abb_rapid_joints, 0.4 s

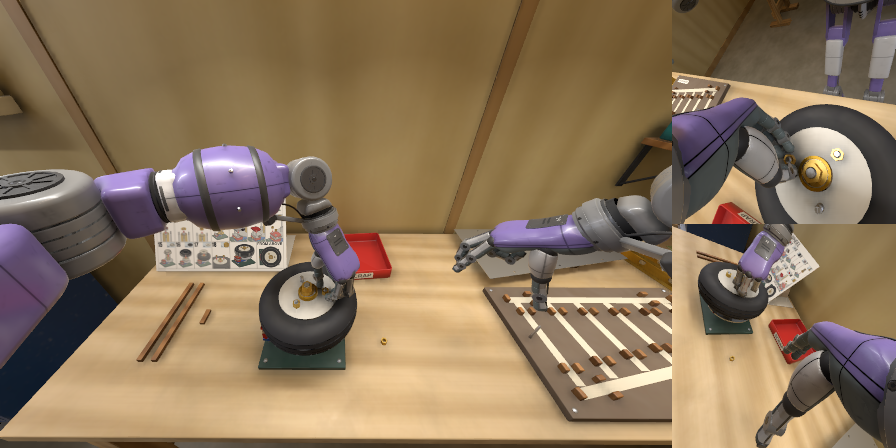R joints 48 64 -2 123 87 -87 -7, 416 -266 1070, 0 0 -100, 70 71 0, 96, tips 15 -12 123, 23 106 124, 6 106 125, -10 40 66. L joints 115 24 -94 88 112 -78 -69, 466 21 997, 17 20 -96, 61 75 26, 16, tips 16 -32 124, 24 -62 125, 6 -63 126, -10 -42 58. Torso joints 455. Base. Head 0 34. Camera 164 0 1359, 83 0 -56, 0 -100 0
T_ROB_R: MoveAbsJ [48.3,64.2,-1.7,123.1,87.1,-86.6,-6.9], vmax, fine, tool0;
T_ROB_R: g_MoveTo 96.0;
T_ROB_R: Set_thumb [15.3,-12.2,122.9];
T_ROB_R: Set_index [23.5,106.0,124.1];
T_ROB_R: Set_middle [6.2,106.4,125.5];
T_ROB_R: Set_ring [-9.7,40.5,66.0];
T_ROB_L: MoveAbsJ [115.1,24.1,-94.1,87.7,111.9,-78.2,-68.5], vmax, fine, tool0;
T_ROB_L: g_MoveTo 15.8;
T_ROB_L: Set_thumb [15.5,-32.0,124.3];
T_ROB_L: Set_index [24.0,-62.2,125.4];
T_ROB_L: Set_middle [5.7,-63.4,126.1];
T_ROB_L: Set_ring [-10.4,-42.2,58.1];
Set_torso [454.7];
Set_base [0.0,0.0,0.0];
Set_head [0.1,34.4];

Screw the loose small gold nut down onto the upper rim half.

T_ROB_R: MoveAbsJ [48.1,64.2,-1.7,123.1,87.1,-86.5,-7.0], vmax, fine, tool0;
T_ROB_R: Set_thumb [15.0,-12.0,122.8];
T_ROB_R: Set_index [23.4,106.3,124.5];
T_ROB_R: Set_middle [6.7,106.8,125.3];
T_ROB_R: Set_ring [-9.7,40.5,65.9];
T_ROB_L: MoveAbsJ [120.4,31.0,-100.7,100.8,98.0,-60.5,-9.1], vmax, fine, tool0;
T_ROB_L: g_MoveTo 17.2;
T_ROB_L: Set_thumb [15.1,-30.0,124.3];
T_ROB_L: Set_index [24.0,-62.4,125.5];
T_ROB_L: Set_middle [5.7,-63.4,125.1];
T_ROB_L: Set_ring [-9.9,-40.1,65.7];
Set_base [-0.2,-0.1,0.0];
